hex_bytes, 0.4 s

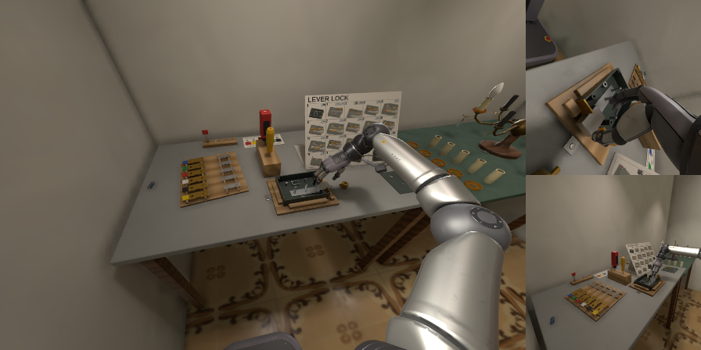R 225 437 447, -5 98 18, -97 -1 -25, 55, tips 13 6 104, 20 73 105, 5 73 105, -9 34 56. Base. Camera 1328, 0 68 73, 100 0 0

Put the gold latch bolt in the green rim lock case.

8DD8D3745676843270513800800800800800800800800800800800800800800800
